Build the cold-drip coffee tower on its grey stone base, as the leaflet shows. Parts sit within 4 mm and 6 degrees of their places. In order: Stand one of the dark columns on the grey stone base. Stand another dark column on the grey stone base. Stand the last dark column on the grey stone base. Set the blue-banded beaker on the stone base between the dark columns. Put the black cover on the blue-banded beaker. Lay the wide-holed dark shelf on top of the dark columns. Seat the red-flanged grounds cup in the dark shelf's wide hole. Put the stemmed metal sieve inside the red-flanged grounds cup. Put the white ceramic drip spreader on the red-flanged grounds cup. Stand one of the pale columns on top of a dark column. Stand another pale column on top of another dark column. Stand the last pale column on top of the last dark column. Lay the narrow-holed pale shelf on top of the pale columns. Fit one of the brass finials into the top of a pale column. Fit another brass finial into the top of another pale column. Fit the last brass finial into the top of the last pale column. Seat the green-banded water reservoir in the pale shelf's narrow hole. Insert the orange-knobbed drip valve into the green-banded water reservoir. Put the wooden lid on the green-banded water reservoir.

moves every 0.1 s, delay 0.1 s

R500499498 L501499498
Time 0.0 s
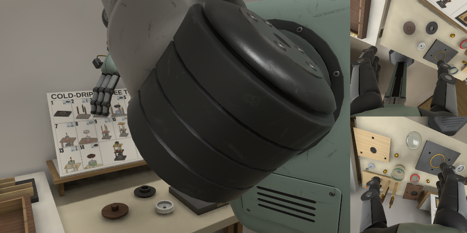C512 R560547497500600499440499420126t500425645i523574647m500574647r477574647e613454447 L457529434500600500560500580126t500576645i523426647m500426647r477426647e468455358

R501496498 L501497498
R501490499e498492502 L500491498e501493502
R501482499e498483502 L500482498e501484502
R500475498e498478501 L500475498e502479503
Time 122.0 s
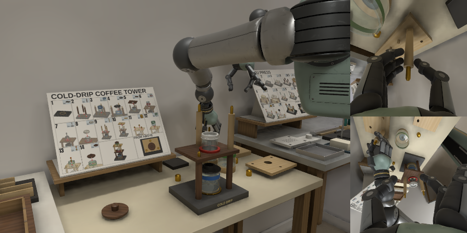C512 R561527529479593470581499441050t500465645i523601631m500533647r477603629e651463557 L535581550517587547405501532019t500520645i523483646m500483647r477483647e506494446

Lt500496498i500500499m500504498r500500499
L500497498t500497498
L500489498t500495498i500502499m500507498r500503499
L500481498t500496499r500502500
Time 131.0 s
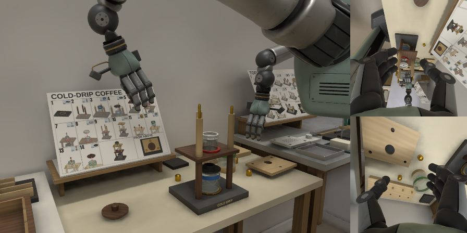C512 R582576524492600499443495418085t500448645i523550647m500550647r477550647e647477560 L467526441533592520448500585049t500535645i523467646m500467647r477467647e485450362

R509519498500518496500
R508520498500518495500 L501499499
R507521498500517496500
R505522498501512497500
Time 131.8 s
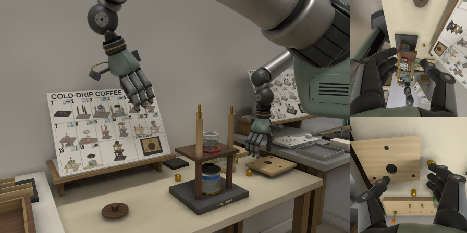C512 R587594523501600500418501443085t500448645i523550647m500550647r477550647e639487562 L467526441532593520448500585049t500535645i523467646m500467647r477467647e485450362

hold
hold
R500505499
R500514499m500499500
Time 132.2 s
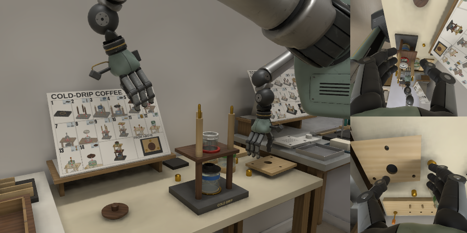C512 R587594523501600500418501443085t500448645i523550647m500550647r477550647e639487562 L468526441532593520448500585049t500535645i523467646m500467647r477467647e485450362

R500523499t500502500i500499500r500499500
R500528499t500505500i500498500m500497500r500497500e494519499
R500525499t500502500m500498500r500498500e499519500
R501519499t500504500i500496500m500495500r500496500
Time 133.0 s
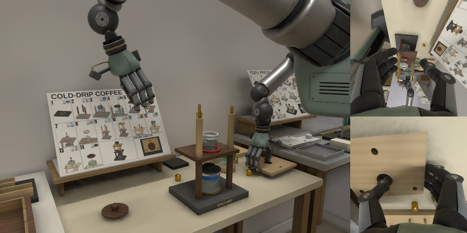C512 R587609523501600500418500442069t500455645i523542647m500542647r477542647e636496561 L468526441532593520448500585049t500535645i523467646m500467647r477467647e485450362

Rt500504500i500498500m500498500r500498500
Rt500515499i500496499m500494499r500494499
Rt500525497i500493499m500489499r500488499
Rt500522497m500490499r500490499
R500499499t500524496i500488498m500486498r500486498
hold
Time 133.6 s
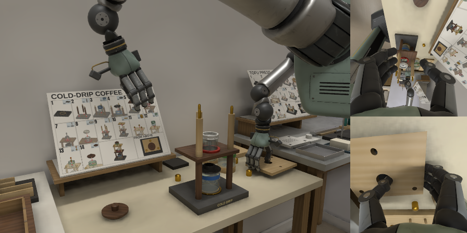C512 R587609523500600500418500443067t500455645i523540647m500540647r477540647e636496561 L468526441532593520448500585049t500535645i523467646m500467647r477467647e485450362

R501492499
R501481499i500488499
R498473499500495500500
R493470498500489500500
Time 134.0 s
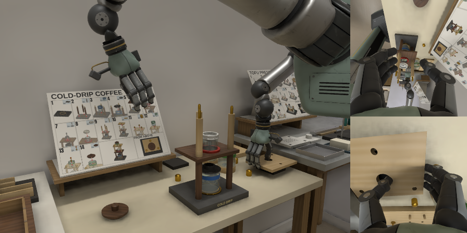C512 R587604523500600500419500442067t500455645i523540647m500540647r477540646e638494561 L468526441532593520448500585049t500535645i523467646m500467647r477467647e485450362

R490472497501485499500
R487475496501482499500
R486477496500481499500e482486500
R486477496500481500500e483484500
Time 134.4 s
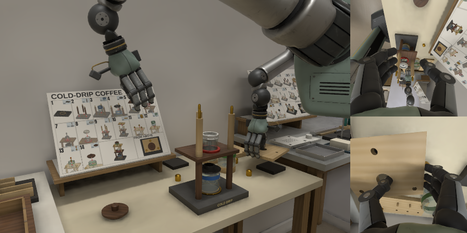C512 R582593522500600500435500424067t500455645i523540647m500540647r477540646e635489562 L468526441532593520448500585049t500535645i523467646m500467647r477467647e485450362

R486476496500480500500
R486477496500481499500
R486477496501481500500
R486477496501481500500
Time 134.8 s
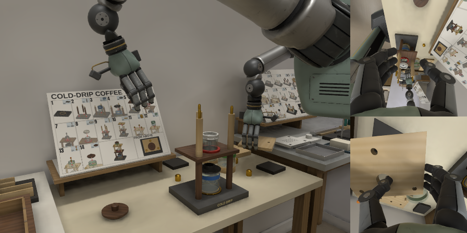C512 R575583521500600500459500409067t500455645i523540647m500540647r477540646e629483562 L468526441532593520448500585049t500535645i523467646m500467647r477467647e485450362

R486476496500481500500
R486477496500481499500e482477495
R486477496500480500500e482473493
R486476496501480500500e485477494
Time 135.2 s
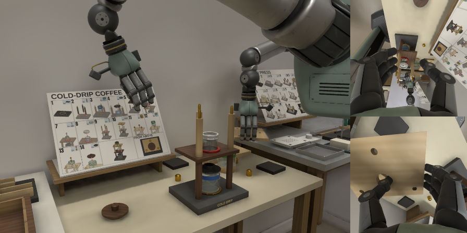C512 R569573520501600500488500401067t500455645i523540647m500540647r477540646e624476561 L468526441532593520448500585049t500535645i523467646m500467647r477467647e485450362

R486476496501481500500e487478494
R486476496500481500500e486474491
R486477496500481500500e487476491
R486477495500481500500
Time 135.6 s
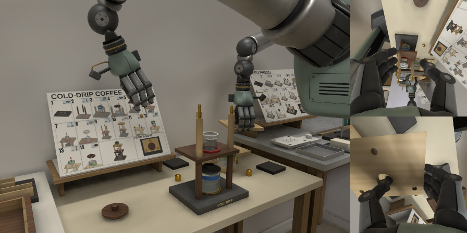C512 R562563518500600500517500401067t500455645i523540647m500540647r477540646e618465558 L467526441532593520448500585049t500535645i523467646m500467647r477467647e485450362

R487477495501481500500
R488477494501481500500
R487477493500481500500e489480489
R488478492500481500500e489474486
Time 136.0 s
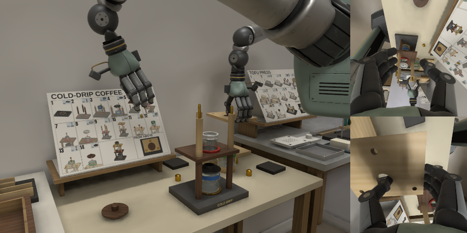C512 R556554516500600501545500411067t500455645i523540647m500540647r477540646e614458555 L467526441532593520448500585049t500535645i523467646m500467647r477467647e485450362

R489479491501481500500e489477487
R490479490501481500500e490483489
R491480488500481500500e491487490
R490480488500481500500e491487490
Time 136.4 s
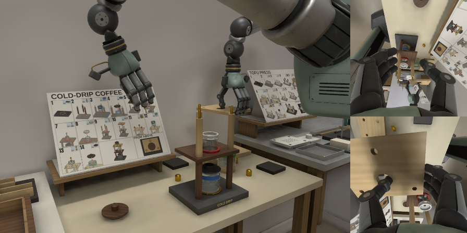C512 R551545513501600501568500427067t500455645i523540647m500540647r477540646e610448550 L467526441532593520448500585049t500535645i523467646m500467647r477467647e485450362

R491480488500481500500e490487489
R492481486500481500500e491487489
R493482485500481501500
R494482484501481501500
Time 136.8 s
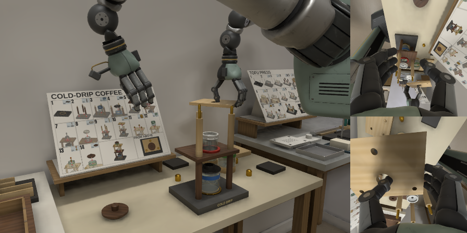C512 R546536506501600500588499453067t500455645i523540647m500540647r477540646e606441545 L467526441532593520448500585049t500535645i523467646m500467647r477467647e485450362

R494482483501481501500
R494483482500481500500
R495484482500481500500
R495484481500480500500
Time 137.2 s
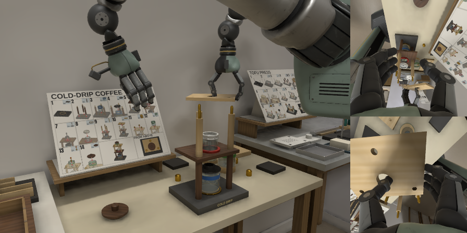C512 R543530500501600501597500476067t500455645i523540647m500540647r477540646e603437541 L467526441532593520448500585049t500535645i523467646m500467647r477467647e485450362

R496484480500480500500
R496484479500481501500e492487485
R496484479500481501500e493487485
R496484479500481500500e493489485
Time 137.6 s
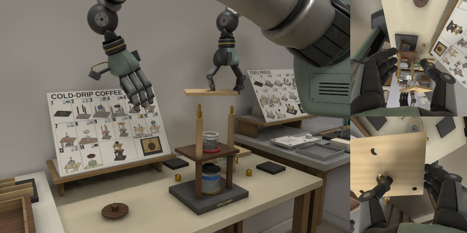C512 R540524491501600501600499506067t500455645i523540647m500540647r477540646e599432535 L467526441532593520448500585049t500535645i523467646m500467647r477467647e485450362

R496484479500481500500e493490484
R497484480500481501500e494490484
R497487481499481501500e495491486
R497491483499480500500
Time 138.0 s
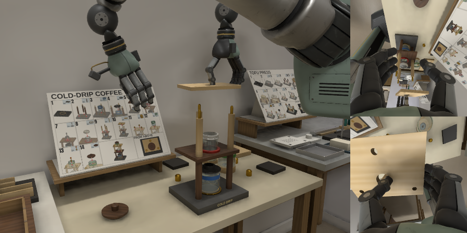C512 R537517482500600501594499534067t500455645i523540647m500540647r477540646e596427528 L467526441532593520448500585049t500535645i523467646m500467647r477467647e485450362

R498505486500485500500
R499524490500492501500
R500533494
R501528498
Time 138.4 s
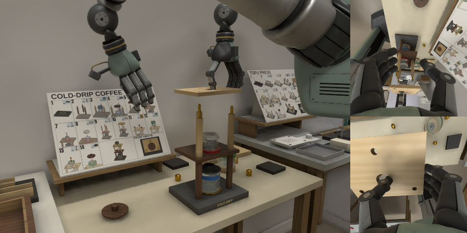C512 R535523477501600501586499551067t500455645i523540647m500540647r477540646e591427524 L467526441532593520448500585049t500535645i523467646m500467647r477467647e485450362

R502517500
hold
hold
hold
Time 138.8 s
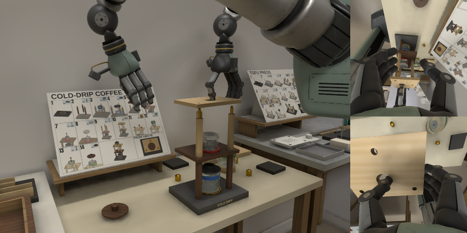C512 R535530476501600501586499551067t500455645i523540647m500540647r477540646e587431526 L467526441532593520448500585049t500535645i523467646m500467647r477467647e485450362

hold
hold
R501499501
R502499502
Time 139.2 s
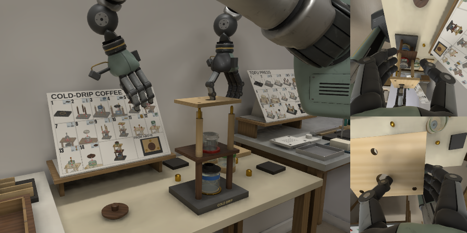C512 R535530476501600501586499551067t500455645i523540647m500540647r477540646e587431526 L467526441532593520448500585049t500535645i523467646m500467647r477467647e485450362

R502499502
hold
hold
R502499500500499501500
R502501500
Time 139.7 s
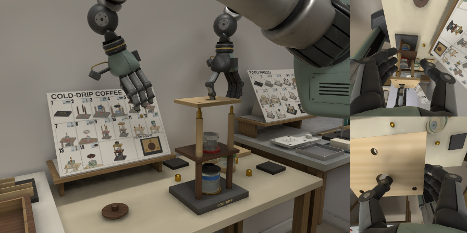C512 R535530477500600501586499551067t500455645i523540647m500540647r477540646e587431526 L467526441532593520448500585049t500535645i523467646m500467647r477467647e485450362

R503502500500499501500
R503503500
R502502500
R501502500
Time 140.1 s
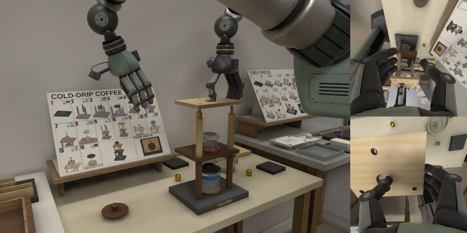C512 R536531477500600501585500552067t500455645i523540647m500540647r477540646e587432526 L467526441532593520448500585049t500535645i523467646m500467647r477467647e485450362

R501503500
R502504500
R502504501
R502503501
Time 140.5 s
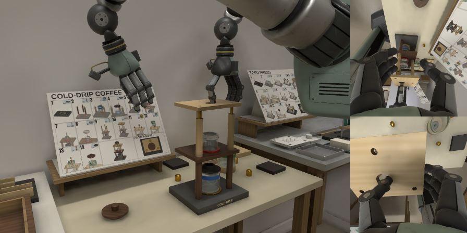C512 R536533477500600501585500552067t500455645i523540647m500540647r477540646e586433526 L467526441532593520448500585049t500535645i523467646m500467647r477467647e485450362

R502503500
R502504500
R502504500
R502504500
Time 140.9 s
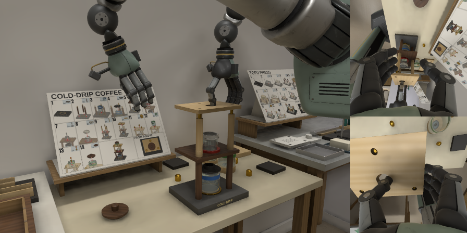C512 R536535477500600501585500552067t500455645i523540647m500540647r477540646e585434527 L467526441532593520448500585049t500535645i523467646m500467647r477467647e485450362

R502504500
R502504500
R501504500
R501503500
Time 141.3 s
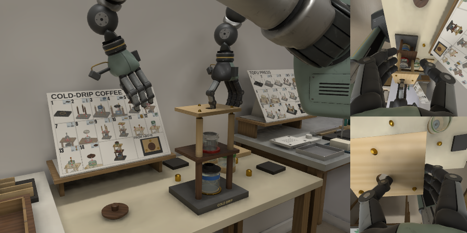C512 R536537477500600501585499552067t500455645i523540647m500540647r477540646e584436527 L467526441532593520448500585049t500535645i523467646m500467647r477467647e485450362

R502503500e499500499
R502504500
R502504500
hold
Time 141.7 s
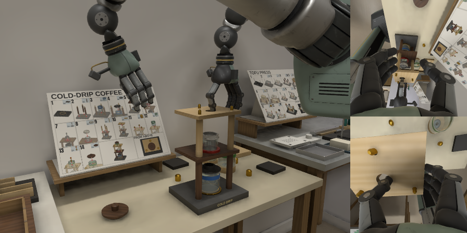C512 R536539477500600501585500552067t500455645i523540647m500540647r477540646e583436527 L467526441532593520448500585049t500535645i523467646m500467647r477467647e485450362

R502499501
hold
hold
hold
